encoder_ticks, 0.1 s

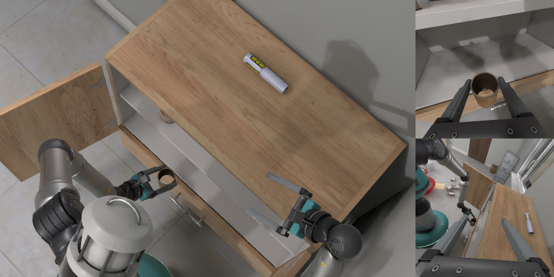R joints 74 25 -23 80 -71 108 -57, 418 -44 989, -17 82 -54, 90 36 26, 80. L joints 20 53 -91 89 -55 -49 -49, 354 253 428, 84 -4 -54, -4 -100 0, 62. Torso joints 19. Camera 86 -171 2166, 25 25 -94, 80 -59 6
2892,2327,1791,2956,1240,3272,1402,80,2275,2650,1013,3056,1425,1492,1489,62,19

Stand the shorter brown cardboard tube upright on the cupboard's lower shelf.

2891,2327,1791,2956,1240,3272,1402,80,2280,2638,1018,3040,1437,1496,1486,61,19
